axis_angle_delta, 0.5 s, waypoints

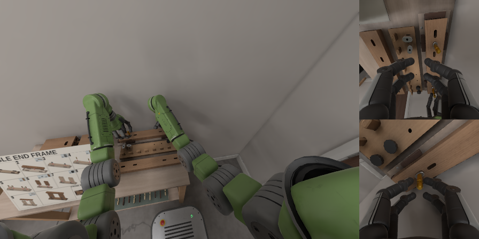R 631 -9 940, 17 -12 -98, 56 83 0, 20, tips 19 -18 147, 18 17 147, -18 16 146, -18 -15 146. L 566 227 997, -2 -21 -98, 99 -13 0, 19, tips 19 18 146, 18 -18 146, -18 -18 146, -18 18 146. Base. Camera 112 -12 1592, 65 -12 -75, -17 -98 0

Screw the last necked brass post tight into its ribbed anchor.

right position: 0.1 1.8 0.0; rotation: 0.00 0.00 1.00 65.0; gripper: 2.1; thumb: 0.0 0.0 0.0; index: 0.0 0.1 0.0; middle: 0.0 0.3 0.1; ring: 0.0 -0.3 0.1
left position: 0.0 0.0 0.0; index: 0.0 0.0 0.0; middle: 0.0 0.0 0.0; ring: 0.0 0.0 0.0
base: 0.0 0.0 0.0
